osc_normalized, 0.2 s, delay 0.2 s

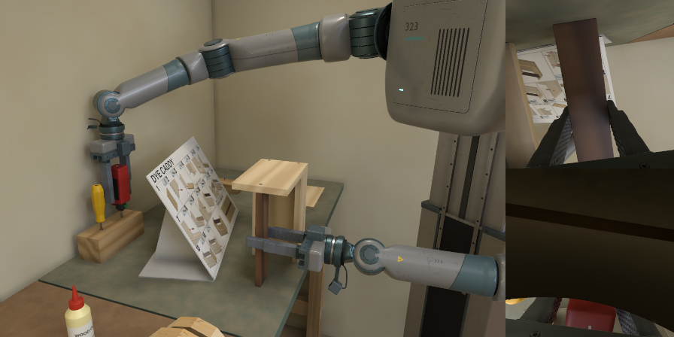R 687 -544 140, 0 0 -100, -74 -67 0, 62. L 439 -173 120, 67 -74 1, 74 67 0, 50. Base. Camera 823 537 538, -45 -84 -30, -89 47 0

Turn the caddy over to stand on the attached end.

[0.000, 0.003, 0.112, 0.000, 0.000, 0.000, 0.03, 0.000, 0.000, 0.000, 0.000, 0.000, 0.000, 0.38, 0.000, 0.000, 0.000]
